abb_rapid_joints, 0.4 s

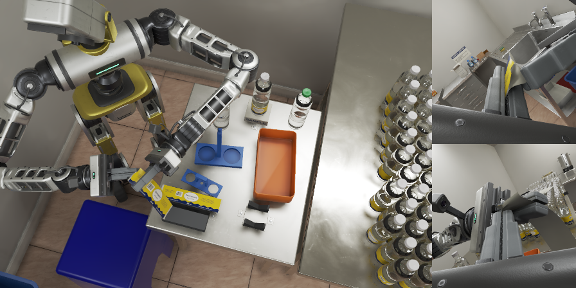R joints 46 54 -44 120 -35 6 -55, 473 -72 361, 48 83 28, 87 -42 -27, 1. L joints 89 34 -84 101 -67 6 -74, 512 -80 362, 35 -94 0, -60 -23 -77, 2. Torso joints 485. Base. Camera 931 -81 1393, -37 21 -90, 49 87 0
T_ROB_R: MoveAbsJ [45.7,53.8,-44.2,120.5,-35.3,6.3,-54.7], vmax, fine, tool0;
T_ROB_R: g_MoveTo 0.7;
T_ROB_L: MoveAbsJ [88.6,33.7,-83.9,100.9,-66.5,5.6,-73.9], vmax, fine, tool0;
T_ROB_L: g_MoveTo 1.8;
Set_torso [484.5];
Set_base [0.0,0.0,0.0];

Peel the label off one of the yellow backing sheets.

T_ROB_R: MoveAbsJ [45.9,53.6,-44.3,120.2,-35.4,6.1,-54.7], vmax, fine, tool0;
T_ROB_R: g_MoveTo 0.0;
T_ROB_L: MoveAbsJ [88.6,33.7,-84.0,101.1,-66.5,5.7,-73.8], vmax, fine, tool0;
T_ROB_L: g_MoveTo 0.4;
Set_base [0.1,0.1,0.0];
